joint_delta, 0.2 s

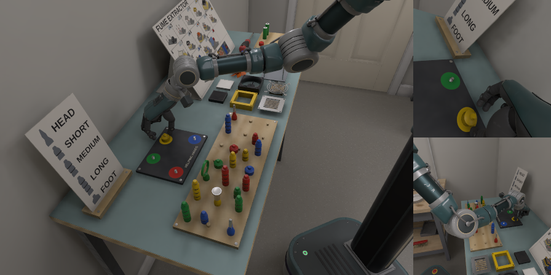R joints 12 31 3 74 31 -53 -4, 561 -419 847, 0 -1 -100, 99 -14 0, 35, tips 15 22 124, 23 72 125, 6 71 125, -10 40 66, -22 39 60. Torso joints 840. Base. Camera 638 294 1487, -22 -69 -69, -93 36 -7

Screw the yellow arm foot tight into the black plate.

R506485490511472492522499t500500500i501500500m500501500r500500499l500500499 B500500500
